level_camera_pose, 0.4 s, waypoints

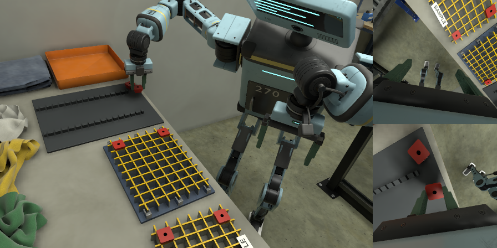R -143 663 1099, -1 100 1, 94 0 34, 37. L 293 473 533, 0 100 0, -91 0 42, 110. Base. Camera 730, 6 61 79, 99 -10 0
R464666525499600501594500534037 L573618383500600500409500542110 B500500500

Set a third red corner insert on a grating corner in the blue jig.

R483662489499600501592500539027
